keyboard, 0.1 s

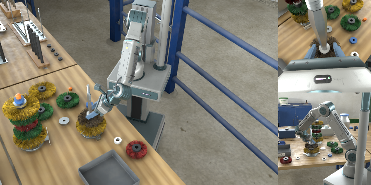R -190 1011 1018, -69 71 11, 15 -1 99, 59. Base. Camera 1944, 3 65 76, 100 -5 0

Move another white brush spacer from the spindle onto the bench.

> f1 x40
